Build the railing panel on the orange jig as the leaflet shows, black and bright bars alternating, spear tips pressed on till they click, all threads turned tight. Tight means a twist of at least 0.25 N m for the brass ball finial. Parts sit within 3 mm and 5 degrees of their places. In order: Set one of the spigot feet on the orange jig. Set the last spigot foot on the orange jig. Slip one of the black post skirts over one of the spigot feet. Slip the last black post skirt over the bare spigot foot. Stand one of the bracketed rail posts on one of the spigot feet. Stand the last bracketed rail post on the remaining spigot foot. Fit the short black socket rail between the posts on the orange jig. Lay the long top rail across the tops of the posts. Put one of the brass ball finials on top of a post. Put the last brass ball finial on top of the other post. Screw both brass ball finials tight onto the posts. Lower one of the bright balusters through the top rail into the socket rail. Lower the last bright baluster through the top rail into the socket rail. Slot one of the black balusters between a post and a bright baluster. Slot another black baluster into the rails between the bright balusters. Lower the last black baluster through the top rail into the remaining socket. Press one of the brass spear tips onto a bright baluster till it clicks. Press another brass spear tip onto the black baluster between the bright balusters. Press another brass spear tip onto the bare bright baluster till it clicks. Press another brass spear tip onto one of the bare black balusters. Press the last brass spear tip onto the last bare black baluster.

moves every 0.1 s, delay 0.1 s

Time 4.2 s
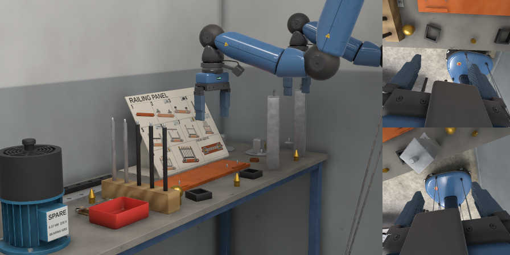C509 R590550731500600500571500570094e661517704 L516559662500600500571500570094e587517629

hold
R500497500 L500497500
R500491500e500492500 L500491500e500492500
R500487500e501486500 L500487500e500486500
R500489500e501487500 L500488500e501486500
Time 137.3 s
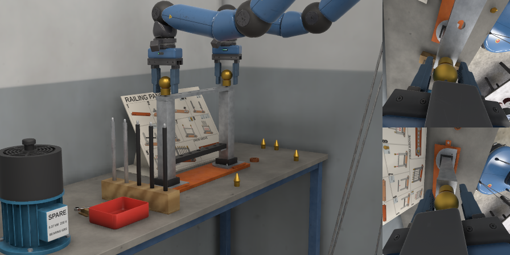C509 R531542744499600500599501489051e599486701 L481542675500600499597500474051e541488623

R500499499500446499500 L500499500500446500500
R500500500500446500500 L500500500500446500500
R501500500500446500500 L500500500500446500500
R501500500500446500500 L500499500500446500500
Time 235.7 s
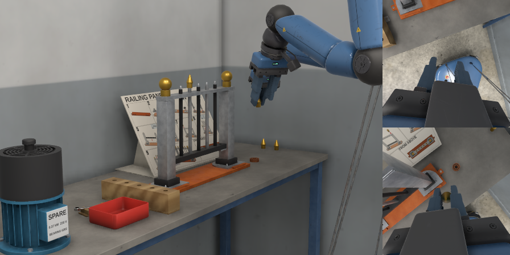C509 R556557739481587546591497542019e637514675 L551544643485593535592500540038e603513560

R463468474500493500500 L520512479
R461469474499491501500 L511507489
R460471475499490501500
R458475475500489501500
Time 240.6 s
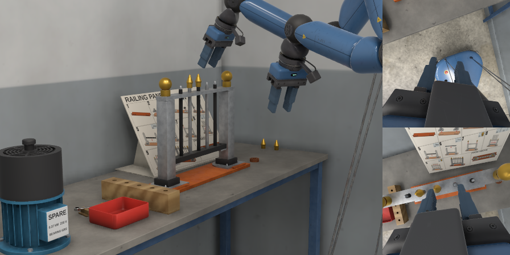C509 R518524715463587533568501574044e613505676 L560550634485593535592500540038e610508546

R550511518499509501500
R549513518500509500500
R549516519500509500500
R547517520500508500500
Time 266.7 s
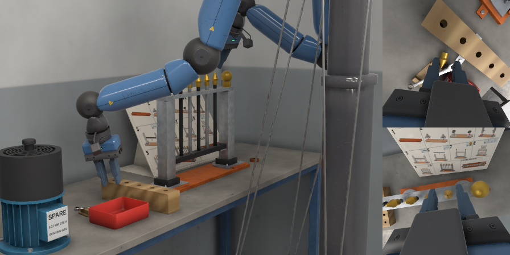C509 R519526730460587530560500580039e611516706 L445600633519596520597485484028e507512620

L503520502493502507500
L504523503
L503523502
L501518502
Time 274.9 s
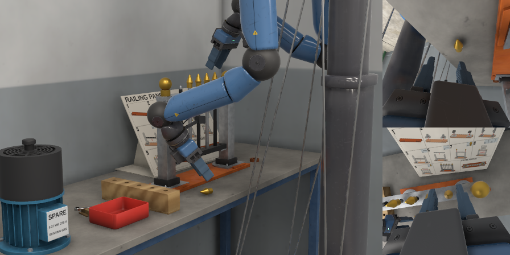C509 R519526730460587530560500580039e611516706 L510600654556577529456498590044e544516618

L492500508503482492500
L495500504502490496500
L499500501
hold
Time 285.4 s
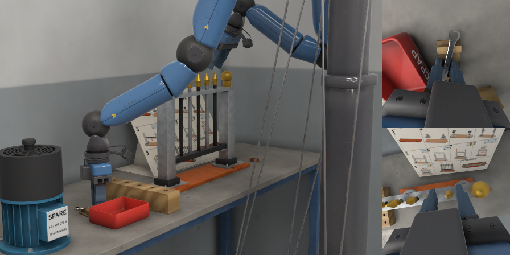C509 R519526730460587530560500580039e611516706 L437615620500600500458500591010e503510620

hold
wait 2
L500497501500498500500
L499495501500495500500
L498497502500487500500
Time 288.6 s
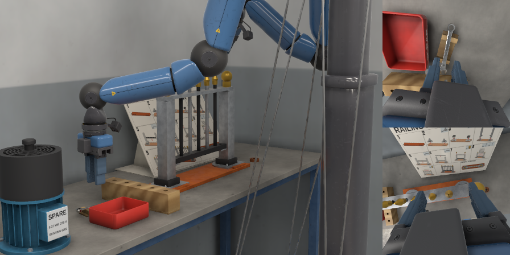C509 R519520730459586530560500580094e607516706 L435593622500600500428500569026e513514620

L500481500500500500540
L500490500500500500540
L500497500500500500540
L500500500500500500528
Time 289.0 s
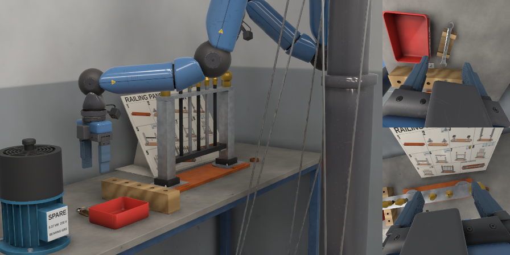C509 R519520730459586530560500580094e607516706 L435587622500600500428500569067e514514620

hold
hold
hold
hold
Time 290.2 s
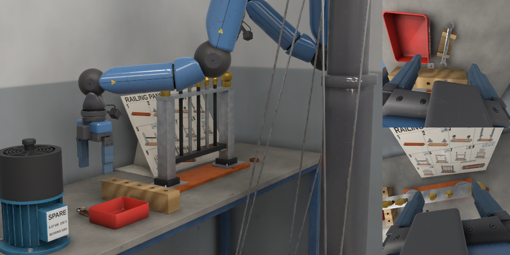C509 R519520730459586530560500580094e607516706 L435587622500600500428500569094e514514620

done
